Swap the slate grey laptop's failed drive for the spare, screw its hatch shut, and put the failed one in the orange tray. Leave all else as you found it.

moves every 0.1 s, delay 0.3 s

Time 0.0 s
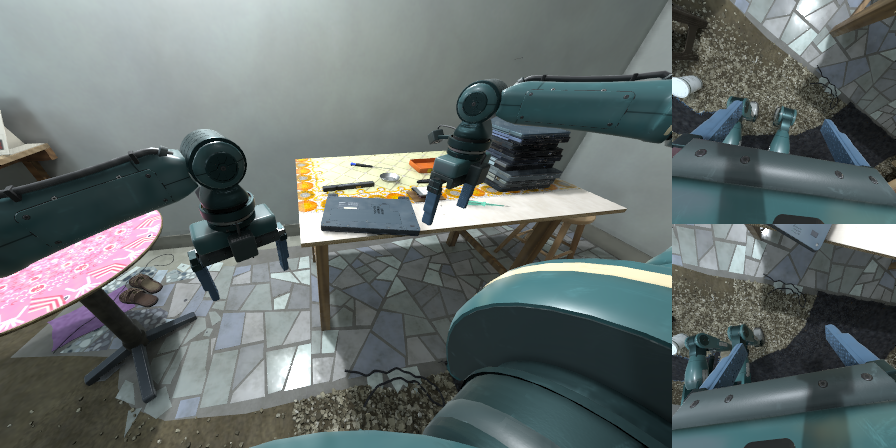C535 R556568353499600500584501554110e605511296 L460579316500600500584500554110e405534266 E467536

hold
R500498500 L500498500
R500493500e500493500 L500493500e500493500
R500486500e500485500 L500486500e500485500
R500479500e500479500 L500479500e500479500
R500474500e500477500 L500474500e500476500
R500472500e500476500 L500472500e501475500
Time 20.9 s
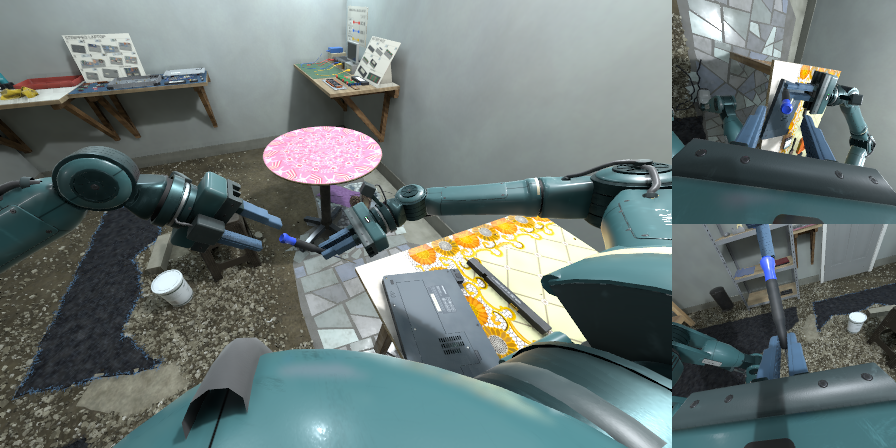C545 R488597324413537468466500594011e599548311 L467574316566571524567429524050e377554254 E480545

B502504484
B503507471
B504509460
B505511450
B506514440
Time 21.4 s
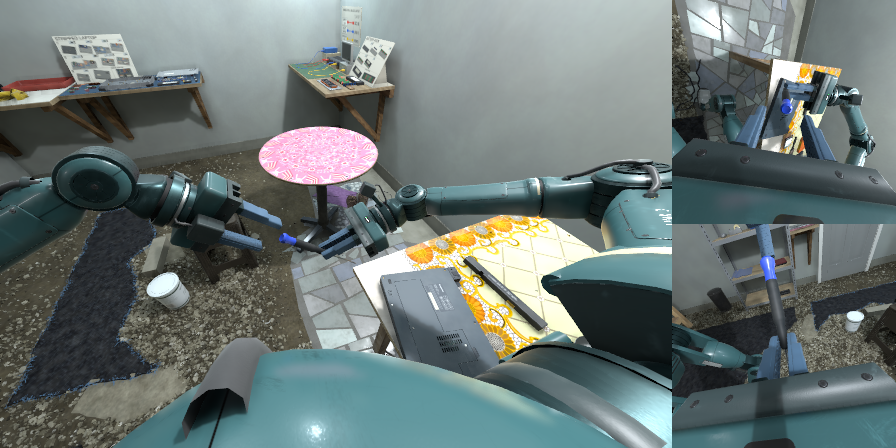C545 R488597324413537468466500594011e598548312 L467574316566571524567429524050e377554253 E480545

B507515433
B508517427
B508518421
B509518420
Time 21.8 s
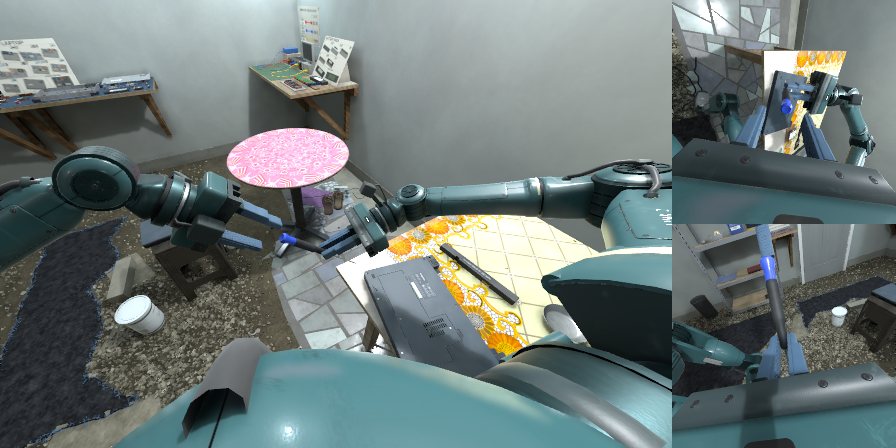C545 R488597324413537468466500594011e599548311 L467574316566571524567429524050e377554255 E480545

B509518418
B509518420
B508517422
B508516428
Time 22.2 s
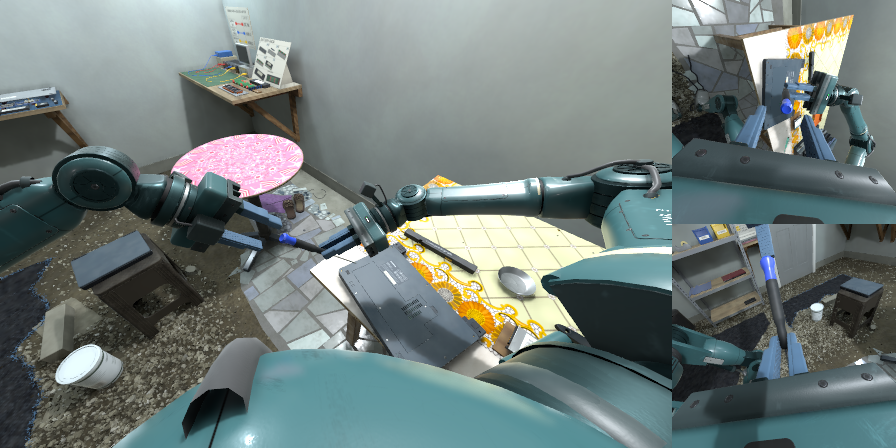C545 R488597324413537468466500594011e597548314 L467574317566571524567429524050e377554251 E480545

B507515433
R500500500 B506513443
B505511452
B504509462
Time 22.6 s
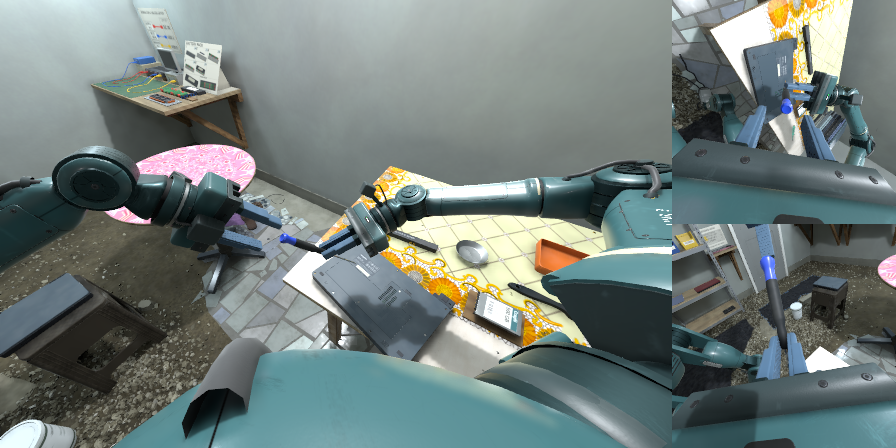C545 R488597324413537468466500594011e599548311 L467574316566571524567429524050e377554254 E480545

B503506473
B501503485
B501501493
B502501490
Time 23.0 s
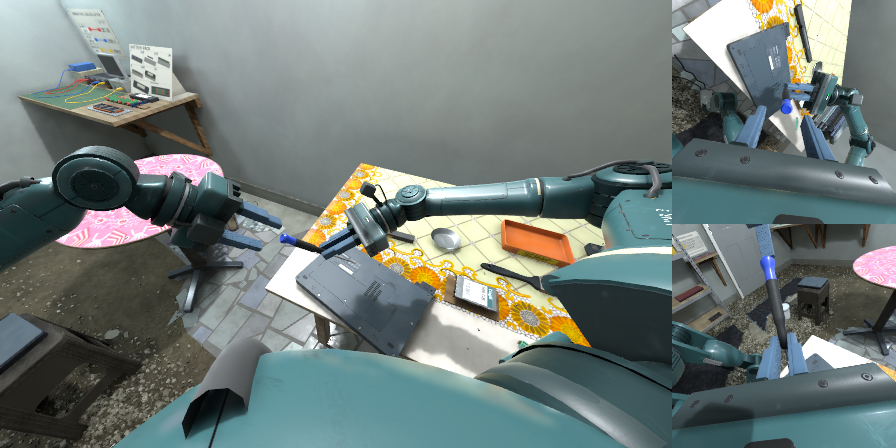C545 R488597324413537468466500594011e599548311 L467574316566571524567429524050e377554254 E480545

B505502479
B508503466
B512504454
B514505444
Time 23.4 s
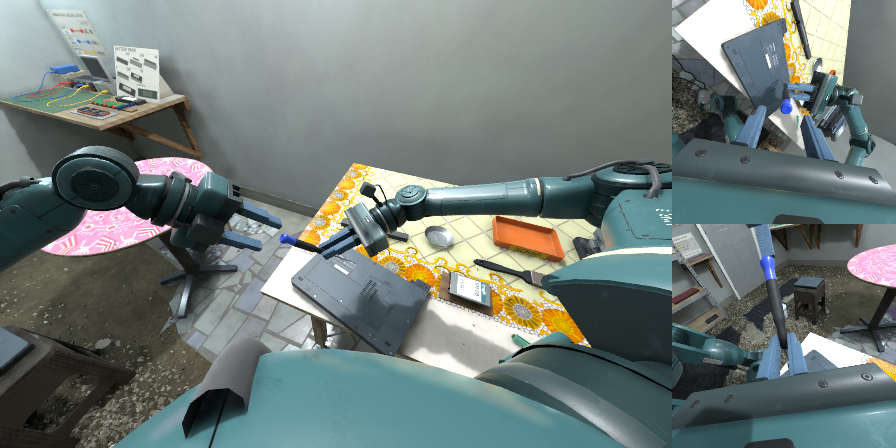C545 R488597324413537468466500594011e599548311 L467574316566571524567429524050e377554255 E480545

B516505436
B517505430
B519506423
B520506421
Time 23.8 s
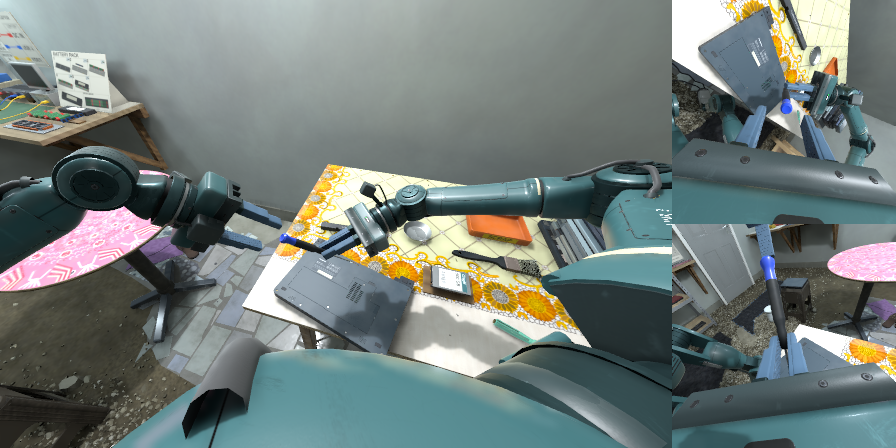C545 R488597324413537468466500594011e599548311 L467574316566571524567429524050e377554254 E480545

B520506419
B520506418
B519506420
B519506425
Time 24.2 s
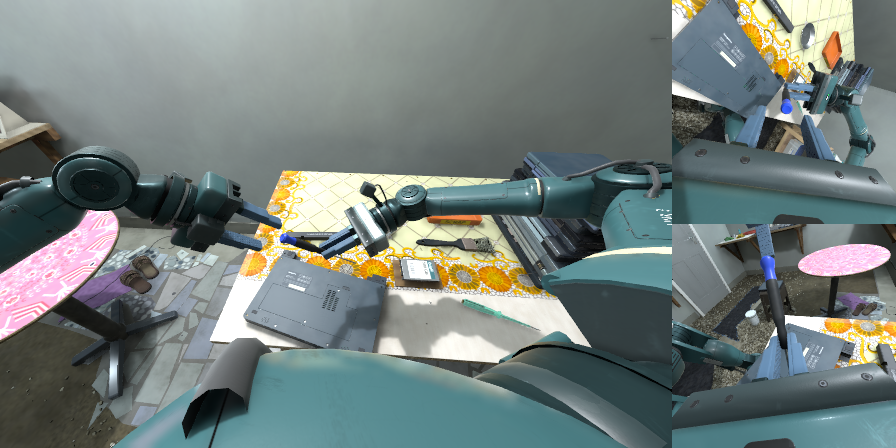C545 R488597324413537468466500594011e599548311 L467574316566571524567429524050e377554254 E480545

B517505431
B515505439
B513504447
B511504457
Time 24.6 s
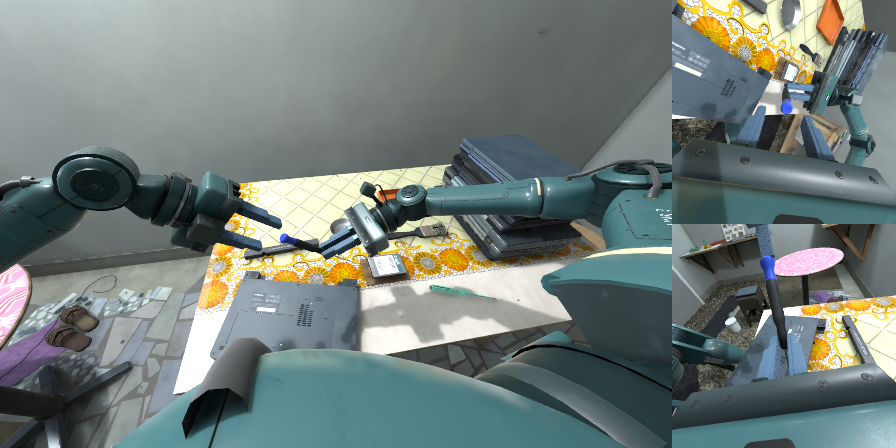C545 R488597324413537468466500594011e597548313 L467574316566571524567429524050e377554251 E480545

B508503468
B505502480
B502501491
hold
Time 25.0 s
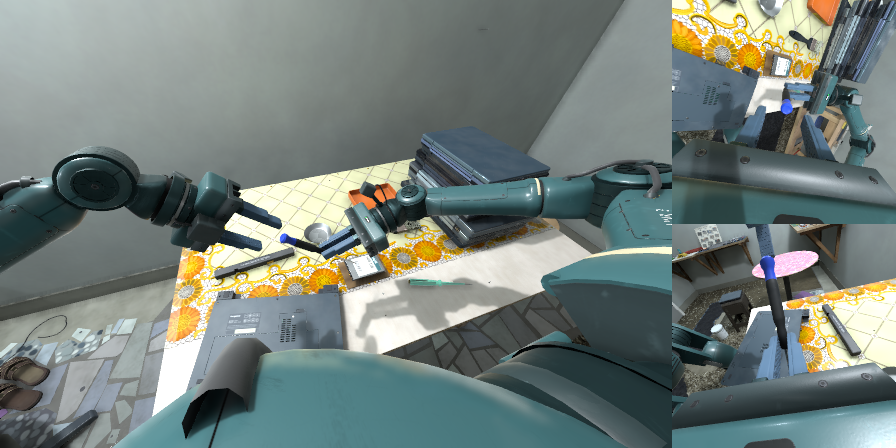C545 R488597324413537468466500594011e598548311 L467574316566571524567429524050e377554253 E480545

hold
L504503501
L509506502
L514510504
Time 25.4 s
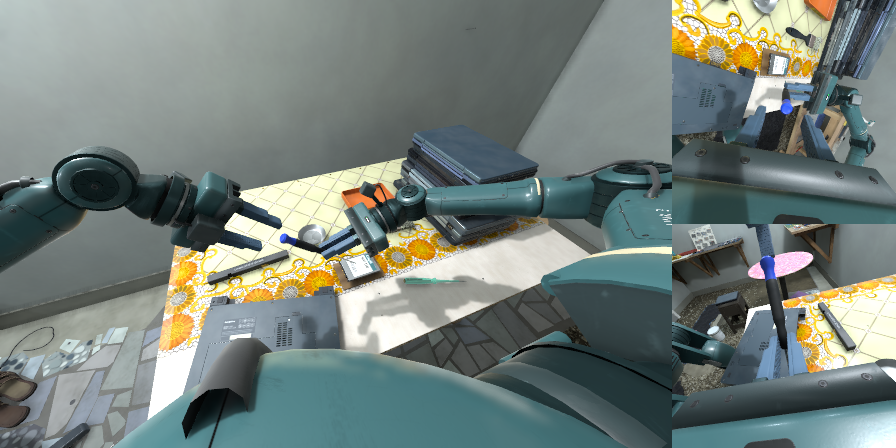C545 R488597324413537468466500594011e599548311 L467574316566571524567429524050e377554254 E480545

L517513505
L519518506
L520520507
L520521507
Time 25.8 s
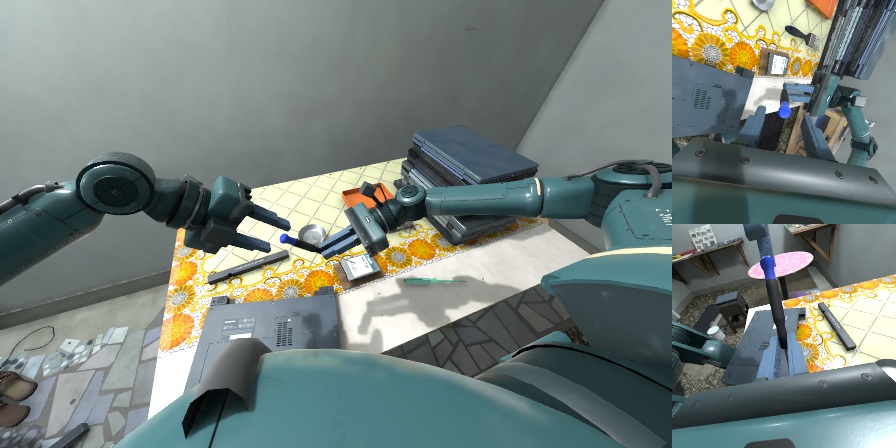C545 R488597324413537468466500594011e599548311 L472577318566571524567429524050e379556257 E480545

L520521507500500500494
L516517506
L511512504
L506506502
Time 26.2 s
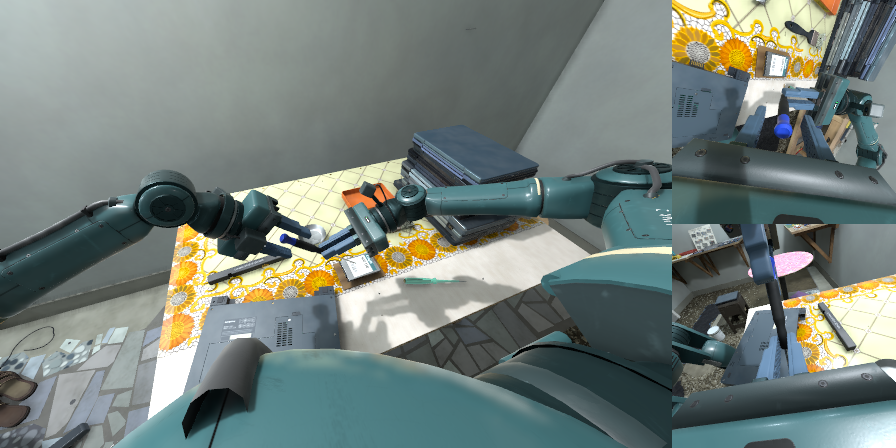C545 R488597324413537468466500594011e599548311 L481586321566571524567429524047e386561263 E480545

hold
hold
L499500500500500500478
hold
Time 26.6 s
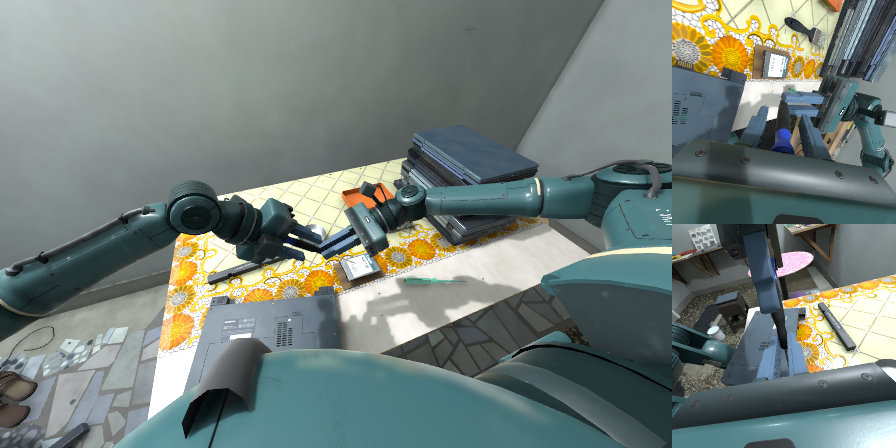C545 R488597324413537468466500594011e599548311 L484590322566571524567429524044e388563264 E480545

hold
hold
L500500500500500500478
hold
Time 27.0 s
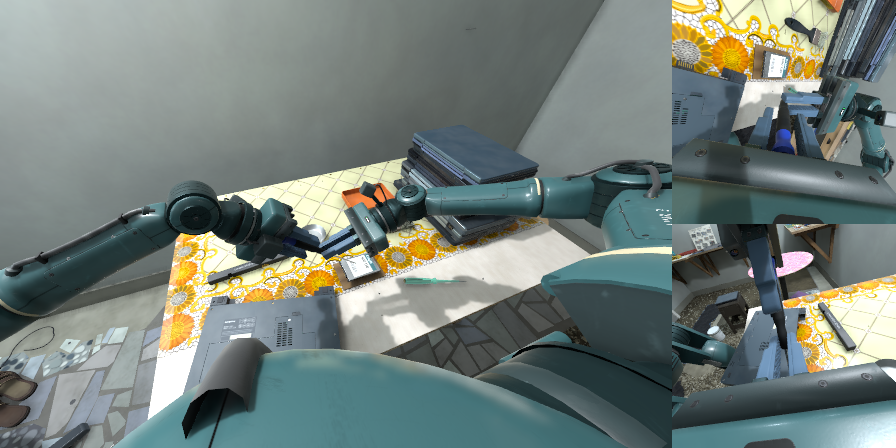C545 R488597324413537468466500594011e599548311 L484590322566571524567429524022e388563264 E480545

hold
hold
hold
hold
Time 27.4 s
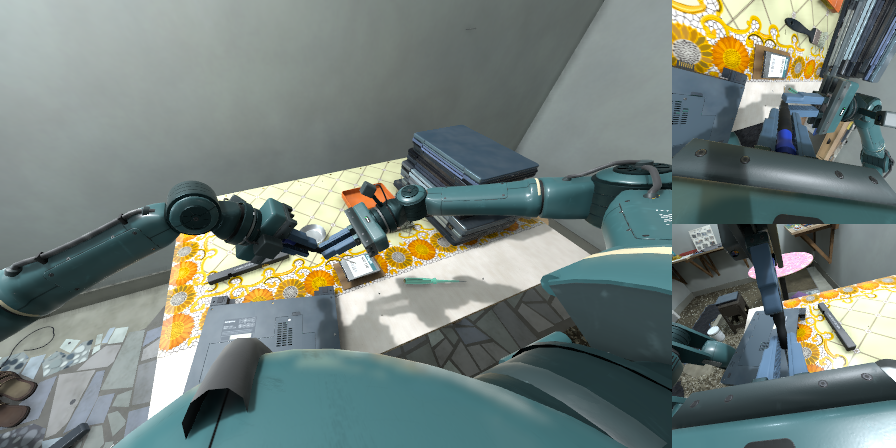C545 R488597324413537468466500594011e599548311 L484590322566571524567429524016e388563264 E480545

hold
hold
R500500500500500500511
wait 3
R500500500500500500516
hold
R505498502e504502496
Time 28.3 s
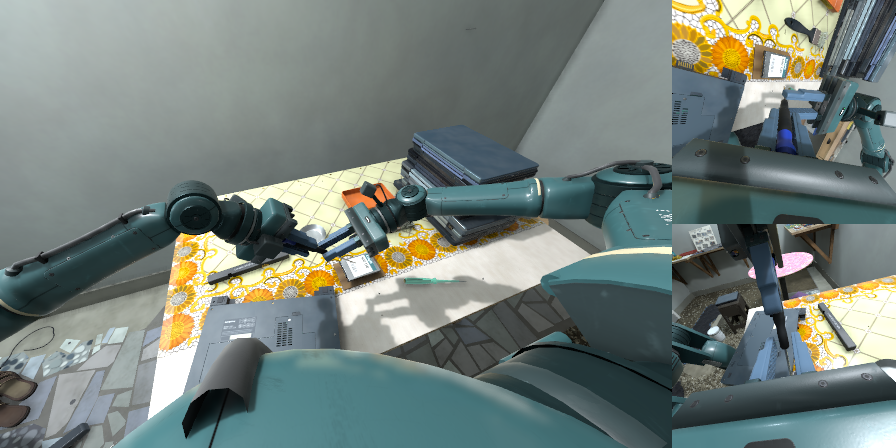C545 R488597324413537468466500594022e599548311 L484590322566571524567429524016e388563264 E480545

R513495505e509503491
R522492507500500499500e515500486 L499500499
R528490507e517496484 L498500498500500501500
R522494501501501497500e514495486 L494498492499501505500
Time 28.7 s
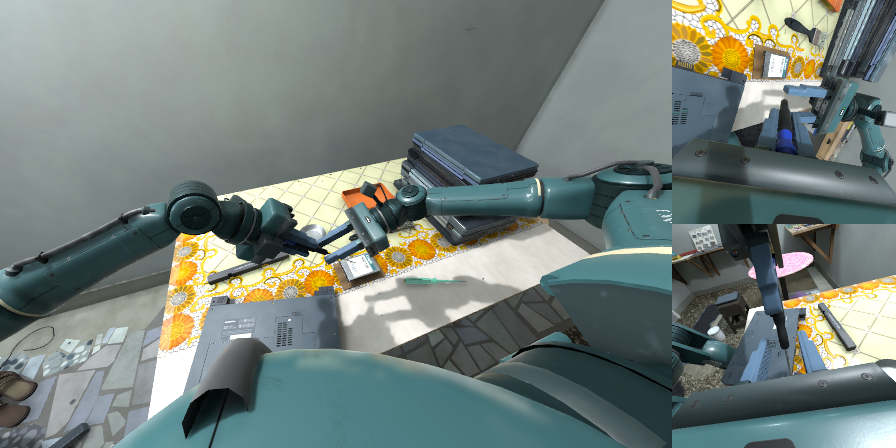C545 R489596324413537468466500594038e600548310 L484590322566571524567429524016e388563264 E480545

R509502492502502495500e509494491 L487495481498503510500
R494513481502503492516 L478493469496504515500
R482521474502504489500 L471493458495506521500
R475526472502505487527 L467493451494507525500e489466498
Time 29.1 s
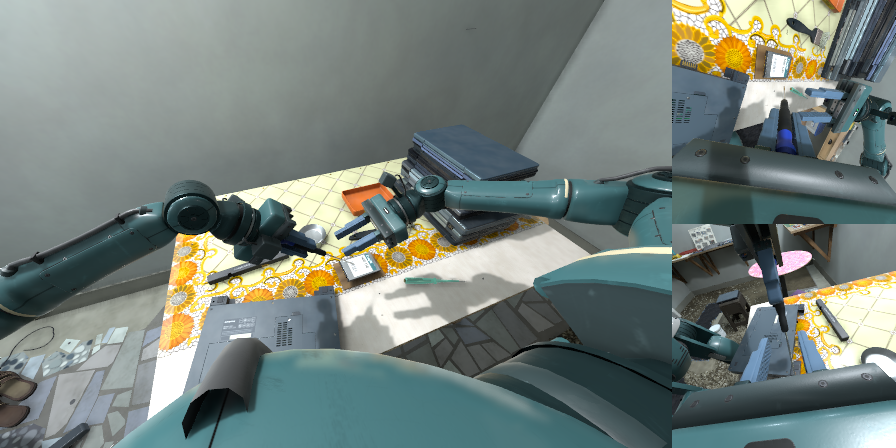C545 R499593326413540470467500594038e606547303 L482589320563574523570433524016e386560264 E480545

R471527474503506487500 L467495447493508527500e492466500
R472524478503505489500 L470498450493507525500e495471501
R475519484503504491500 L476501459494506520500e499482502
R479516489502504492500 L481503467495505517500e502487504
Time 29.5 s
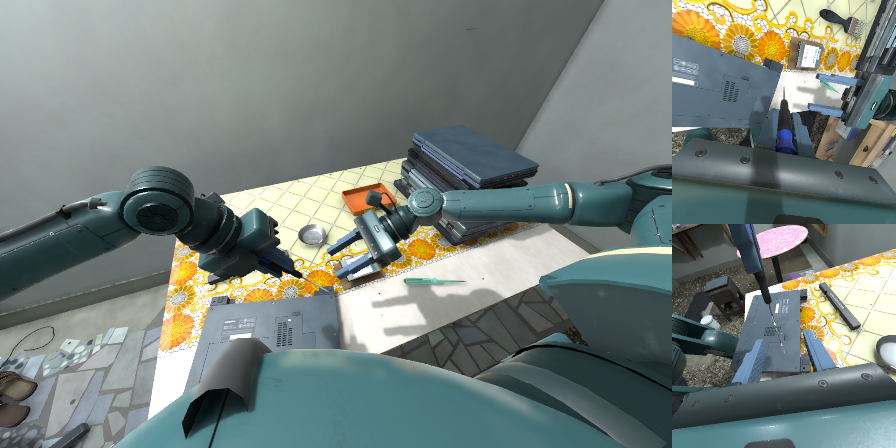C545 R491602316419554476473502596061e601546309 L470586302540591513588458521016e381548263 E480545

R481515490502503492500e464485524 L484504471496505515500
R480515488502503493500e471506516 L487505475497504512500
R480515487502504493500e479526509 L490507480497502509500
R480514486502504493500e480532506 L492508485498502508500
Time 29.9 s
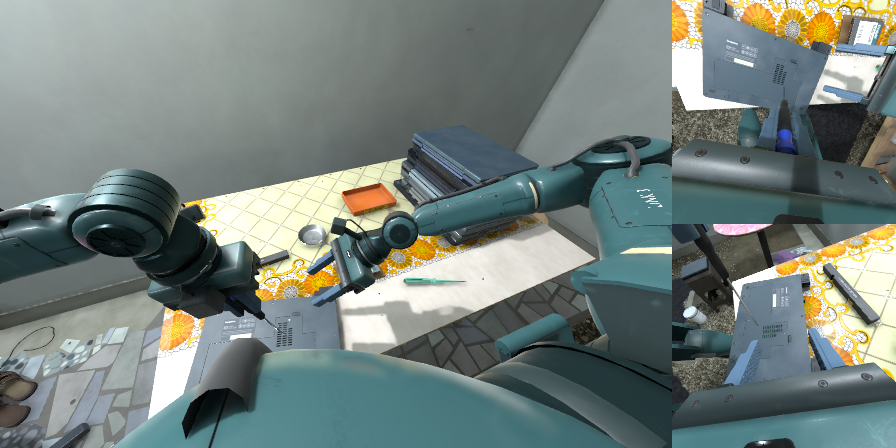C545 R481610309425564482478502598066e587540320 L461587286513599504598486515016e382542264 E480545

R482517479502504492500 L495509491
R486518470502505491500 L498507496
R491518463502505492500 L500504498499500500500
R495517461502504493500
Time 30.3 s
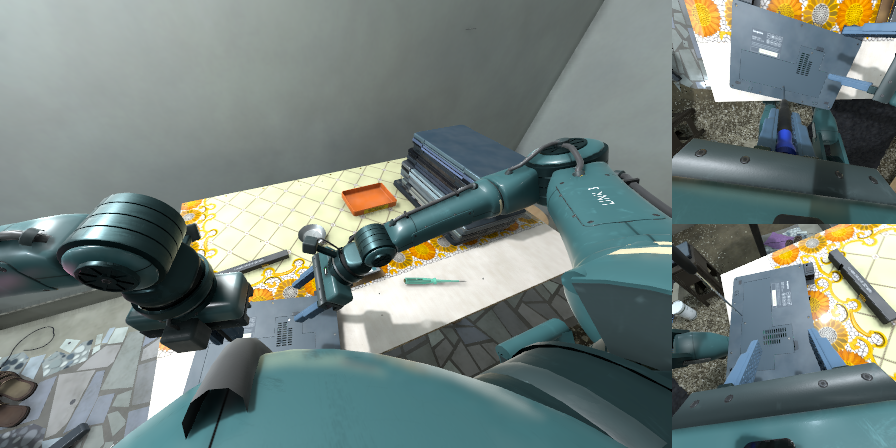C545 R473616302432572486482501598066e578551324 L456590278500600501599500511016e382541265 E480545

R496517465502503494500
R494517472501503495500
R491517482
R489516492
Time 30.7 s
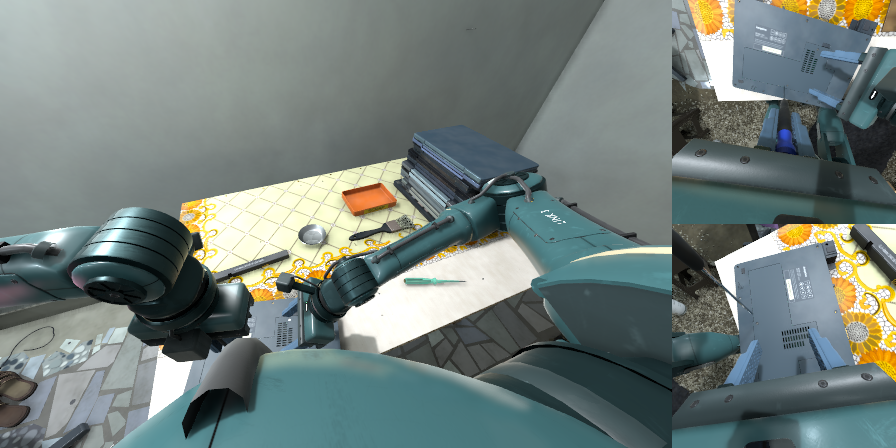C545 R470624287440580492487500599066e567565323 L456591277500600500599500511016e382542265 E480545

R491512498500500499500
R494508499
hold
hold
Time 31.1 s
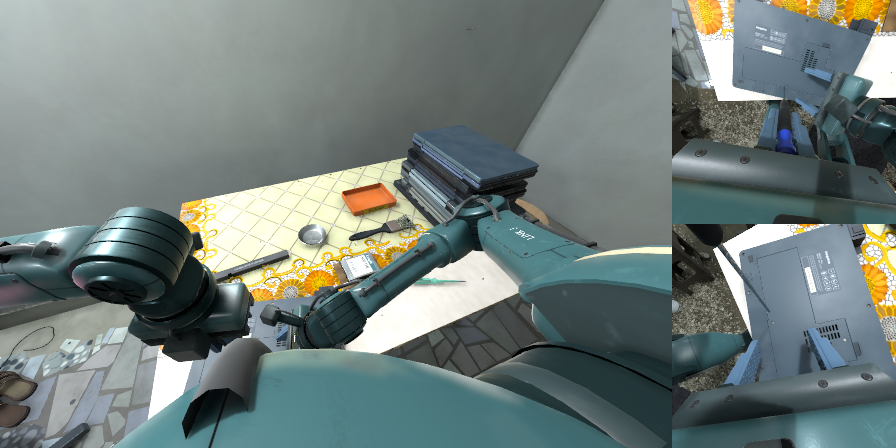C545 R466630281443582494489500599066e562571322 L456591277500600500599500511016e382542265 E480545

hold
hold
hold
R502501499 L500501500500512500500
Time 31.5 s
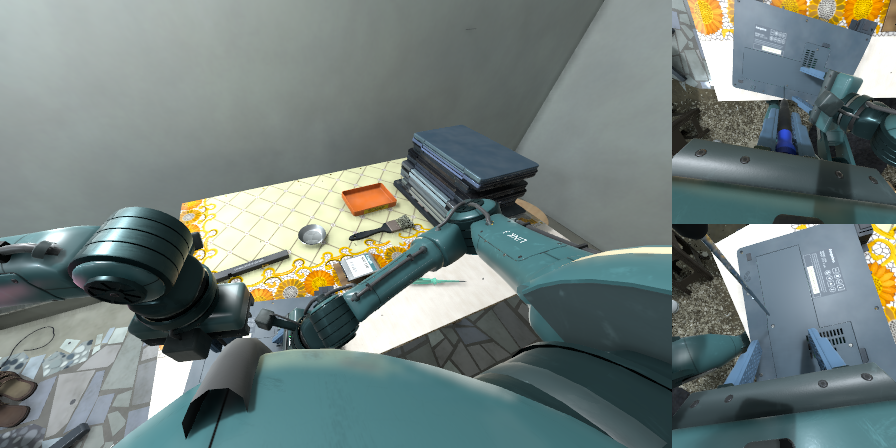C545 R465632280443582494489500599066e560572321 L456591277500600500599500511016e382542265 E480545

R504502498 L500501500500525500500
R506503497 L501501500500540501500
R506504496501500501500 L502501500500552501500
R504504497 L502501500500558500500e500498501
R502505498 L501501500500560500500
R500504500 L501501500500559500500
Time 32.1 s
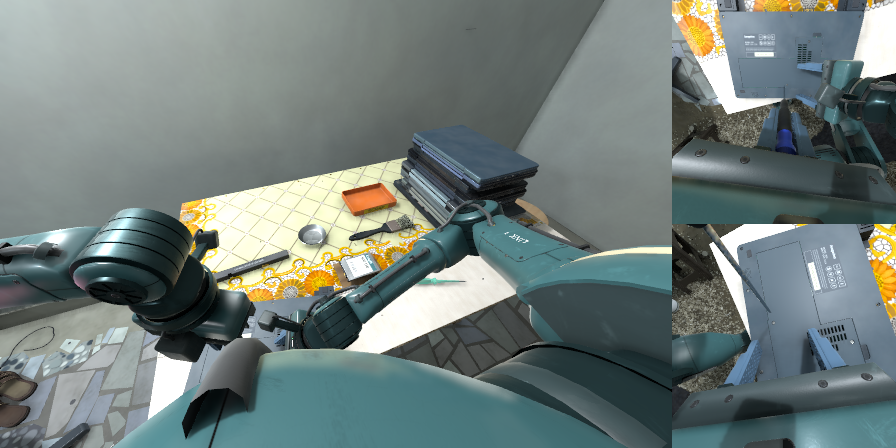C545 R467633280443582494489500599066e562573320 L457592277500600500595500469016e383542265 E480545

R500504500 L501501500500560501500
L501501500500560501500
R500504500500500499500 L501501500500560500500
L501502500499560500500e501497501
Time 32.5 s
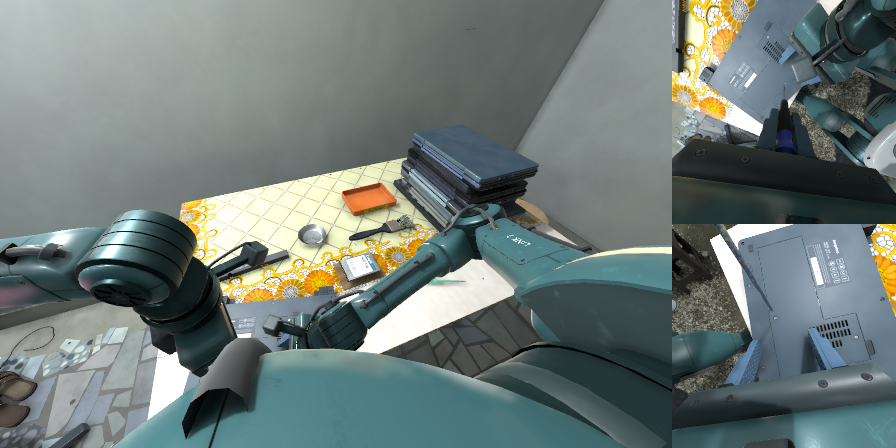C545 R467633279442581494489499599066e562574320 L457592277500600500549500413016e383542265 E480545

L501502500500559500500
L501501500500559500500
L501501499500559500500
L501501500500560501500
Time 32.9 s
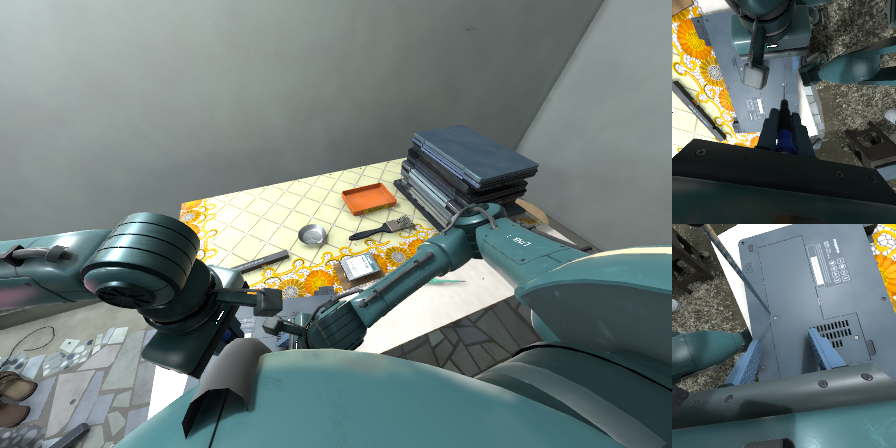C545 R467633279442582493489500599065e562574320 L458592277500600500466500406016e383541266 E480545

L501501500500560501500
L501501500499560500500
L501501500499559500500e499497500
L501501500500560500500
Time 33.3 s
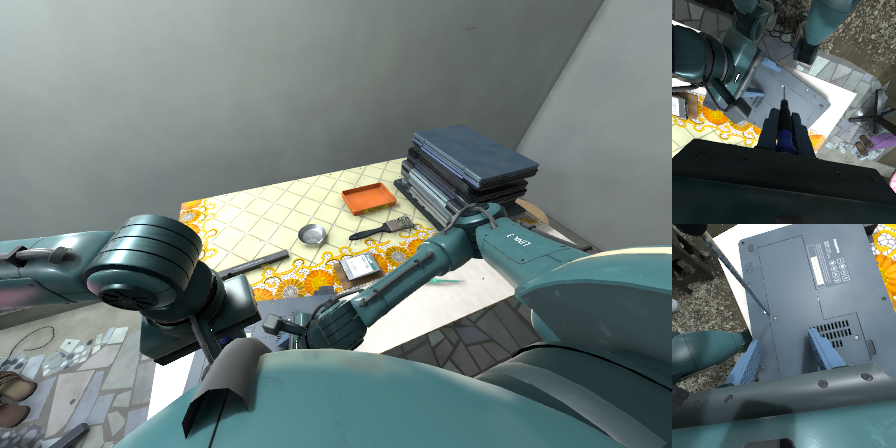C545 R467633279442582493489500599065e562574320 L458593277500600501407500463016e384541266 E480545

L501501500500557500500
L501502500500547500500
L500501500500535500500
L500500500500518500500
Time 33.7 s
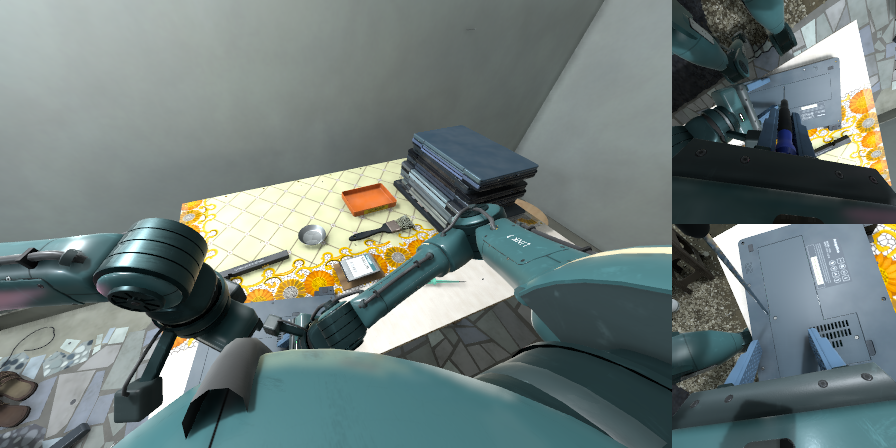C545 R467634279442582494489500599066e562574320 L459594277500600500412500547016e384541267 E480545

L500500500500507500500
hold
hold
hold
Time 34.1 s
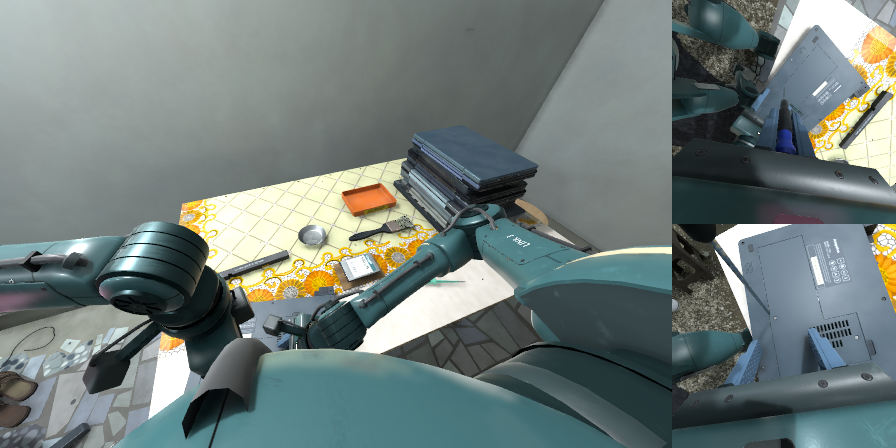C545 R467634279442582493489500599065e562574320 L459595277500600500446500584016e384542267 E480545

L500500501
L500500502
L501501503
L501502504
L501503503
L500503501
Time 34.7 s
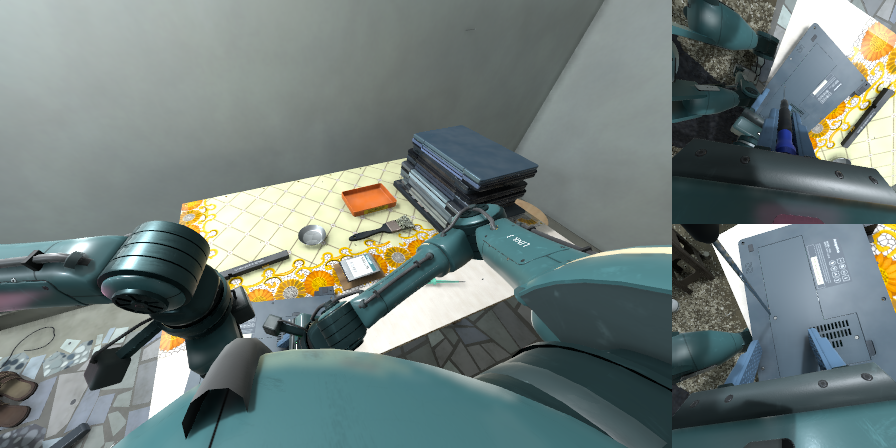C545 R467634279442582493489500599066e562574320 L459595277500600500447500585016e384542267 E480545

L500504500
L500505500
L500506500
L500506500
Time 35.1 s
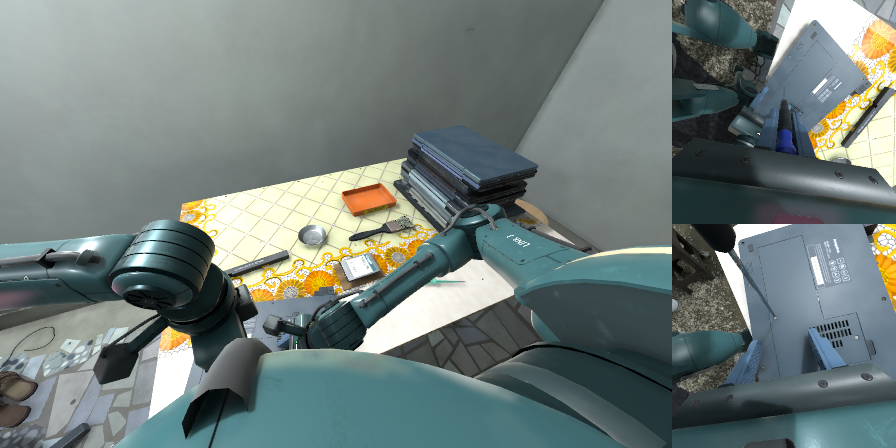C545 R467634279442582493489500599066e562574320 L459596278500600500447500585016e385543267 E480545

L500505500
R500500500500500500500 L500500500
hold
hold
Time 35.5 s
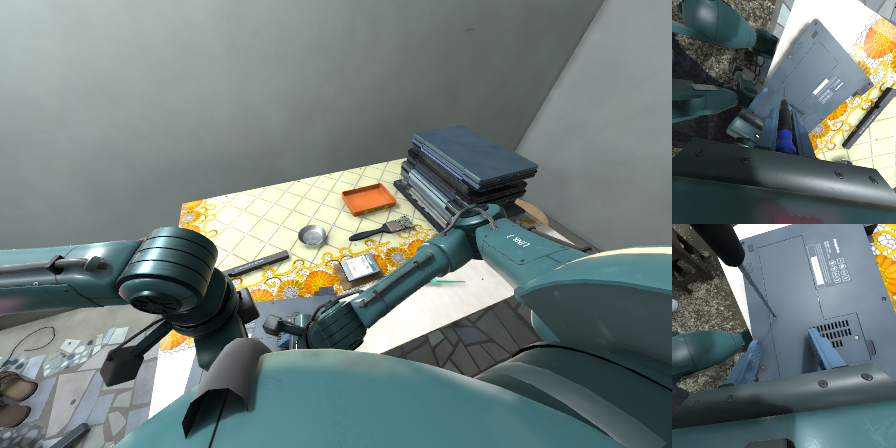C545 R467634279442582494489500599066e562574320 L459598278500600501447499585016e385543268 E480545

hold
hold
hold
L500502500
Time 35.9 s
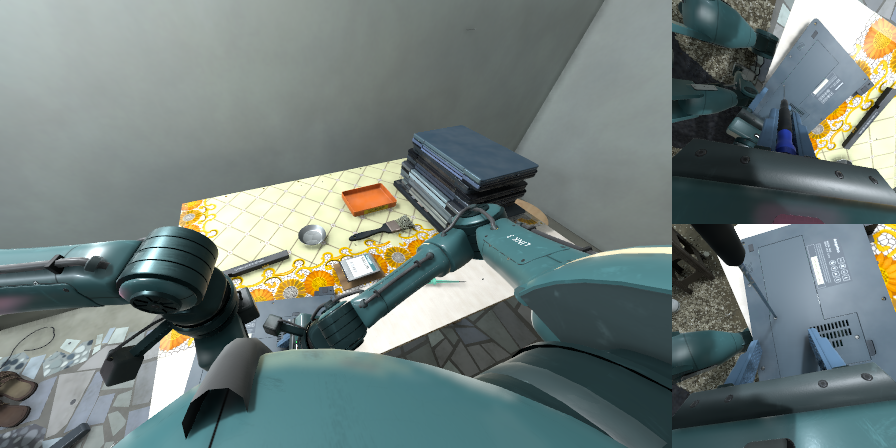C545 R467634279442582493489500599066e563574320 L459598278500600501447499585016e385543267 E480545

L500503500
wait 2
R499501500 L499504500500475500500
R498502501 L498504500500450500500
L498504500500439499500
L497504500500437499500
R499502501 L497504500500436499500
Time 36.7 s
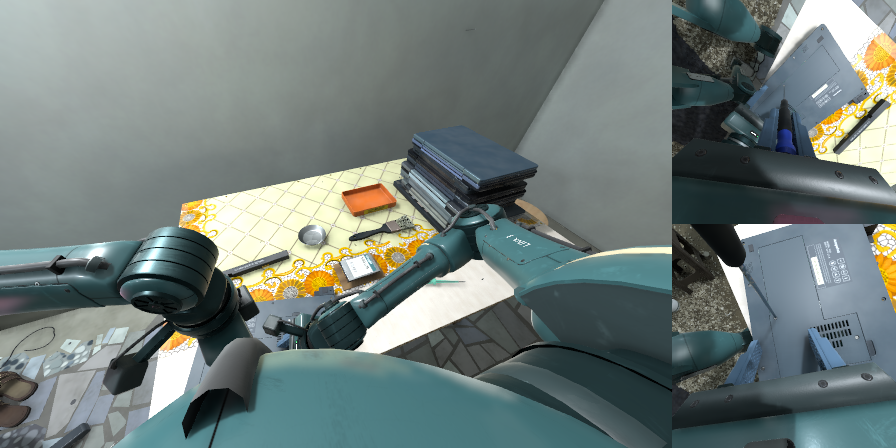C545 R467634279442581493489500599066e562574320 L459598279500600501430499571016e385544268 E480545

L498504500500437500500
L498504499500438500500
L498504499500437500500
L498504499500437499500e499506497
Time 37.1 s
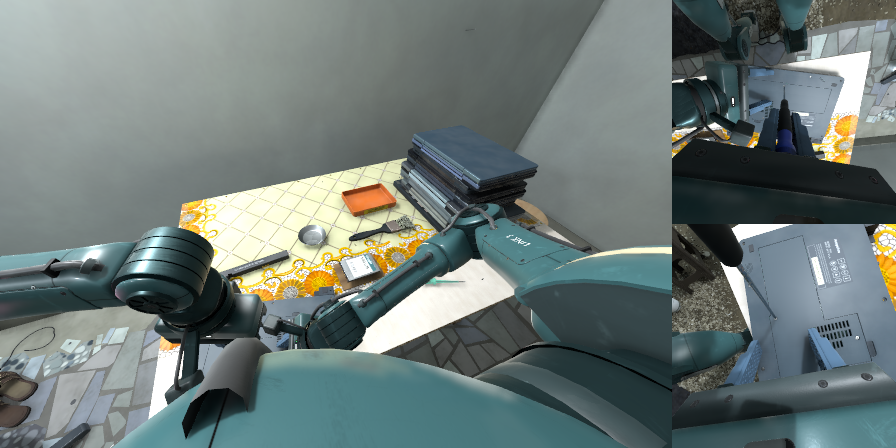C545 R467634279442581493489501599066e562574320 L458598279500600501401500490016e384546266 E480545

L499504499500437499500e500505498
L500504498500437499500
L500504498500436500500
L500504498500437500500
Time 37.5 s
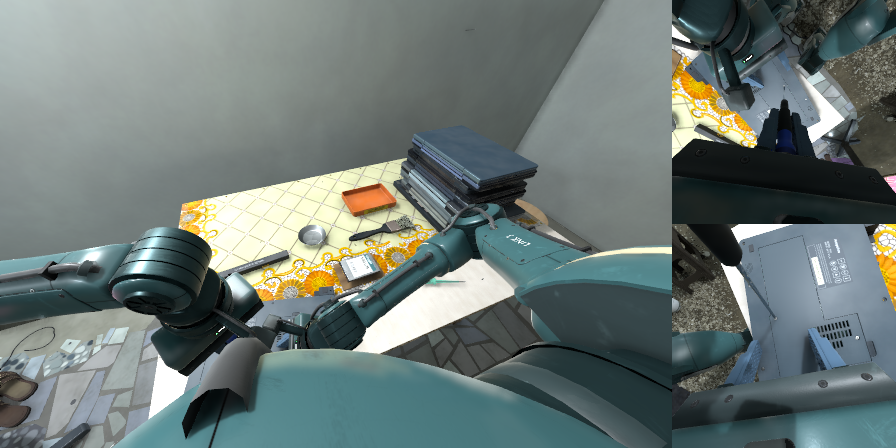C545 R467634279442581493489501599066e562574320 L458598278500600500455500411016e384549265 E480545

L500504499500436499500
L501504499500437499500
L501504499500437499500
L501504499500437500500
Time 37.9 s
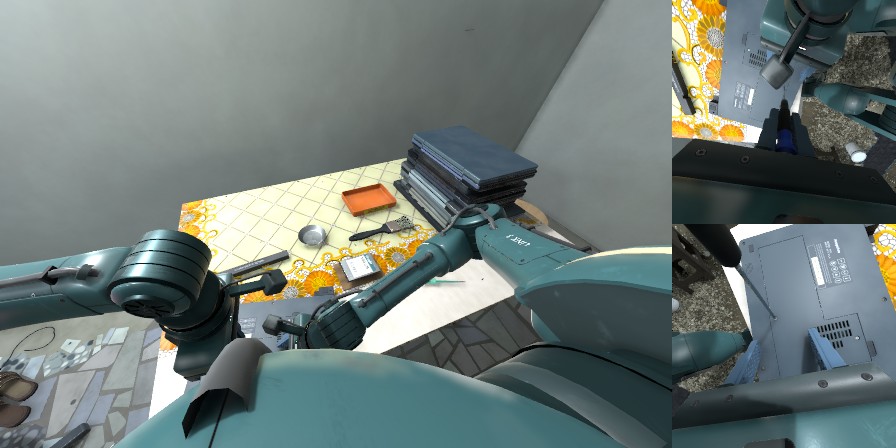C545 R467634279442581493489501599066e562574320 L458598277500600500542500409016e384552265 E480545

L502504500500437500500e502504501
L502504500500437500500e501494503
L501504501500436500500e500495502
L501504501501437499500
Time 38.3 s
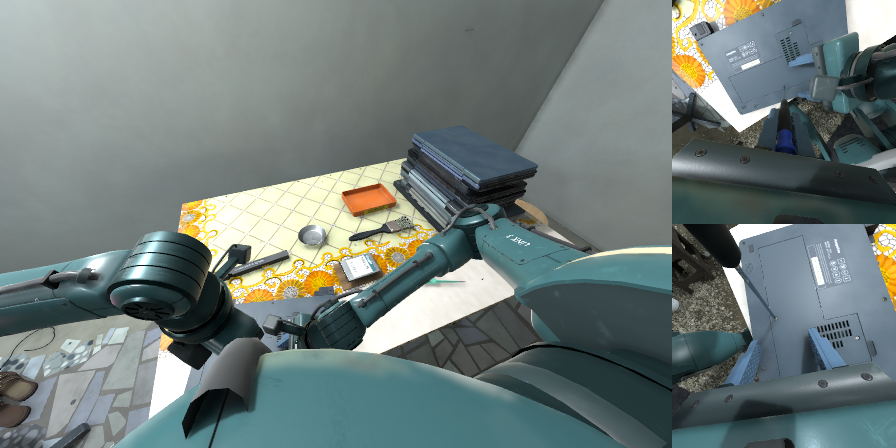C545 R467634279442581493489501599066e562574320 L458598277500600500594500465016e385555265 E480545

L500504501501437500500
L500504502500438500500
L500504502500442500500
L500502501500466500500
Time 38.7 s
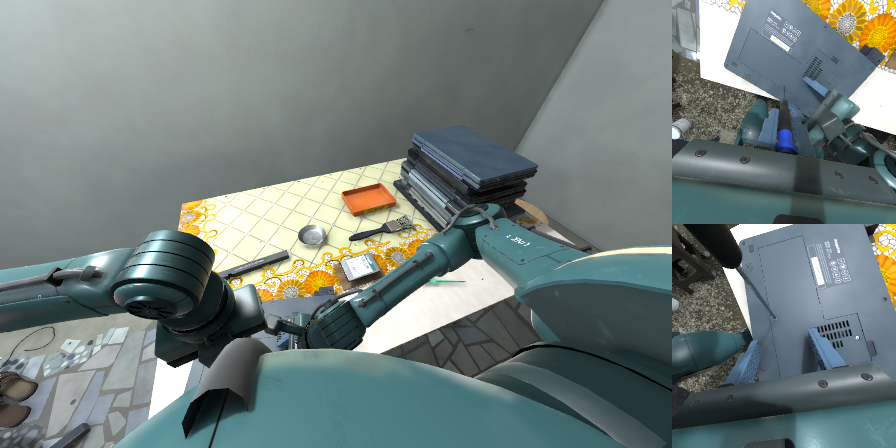C545 R467634279442581493489501599066e562574320 L459598277500600500585500552016e385553266 E480545

L500500500500495500500
L499500499500527500500
L499500499500549500500
L498500499500560501500
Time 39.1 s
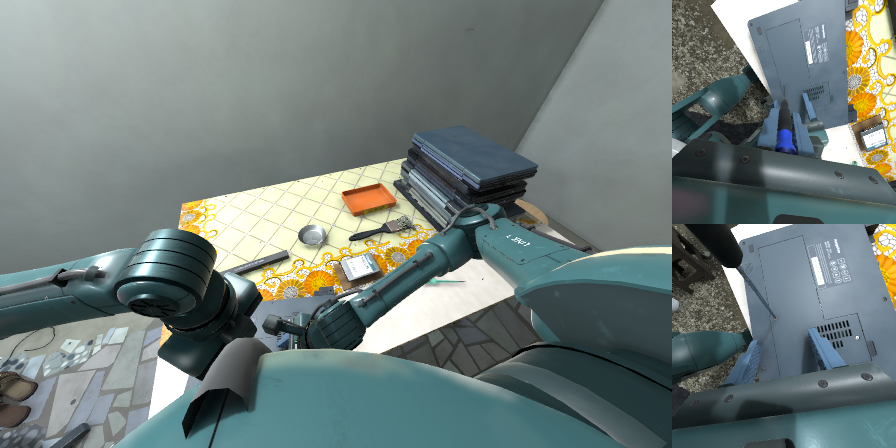C545 R467634279442581493489501599066e562574320 L459598277500600500539500592016e386556266 E480545

L498500499500560501500e499489501
L498500500499561500500
L498500500499561500500
L498500501500561500500
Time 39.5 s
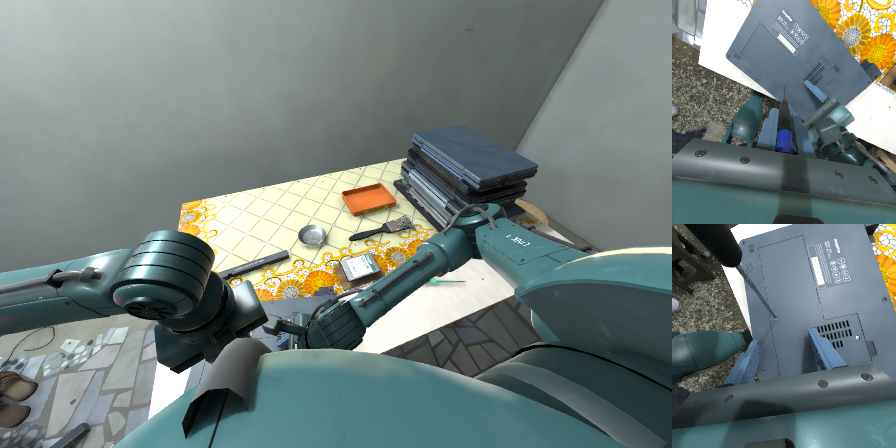C545 R467634279443582493489501599066e562574320 L459598277500600501589500546016e386555266 E480545

L498500501500562501500
L499500501500561501500
L499500501500561500500
L499500501499562500500
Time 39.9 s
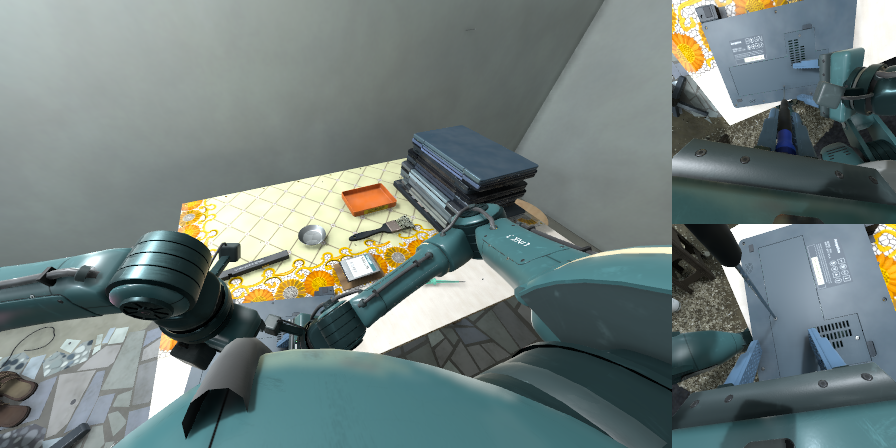C545 R467634279443582493489501599066e562574320 L458598277500600500587500451016e384551265 E480545

L499500501499561500500
L500500502500561500500e500492501
L499500502500562500500
L500500502500562500500
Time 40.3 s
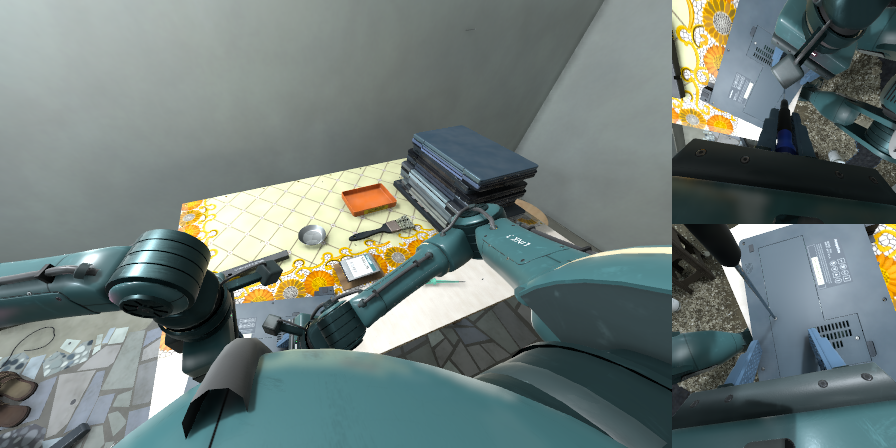C545 R467634279442581493489501599066e562574320 L458598277500600500519500402016e384549265 E480545

L501500502500561500500
L501500502500562500500
L501500501500562500500
L501500501500562500500
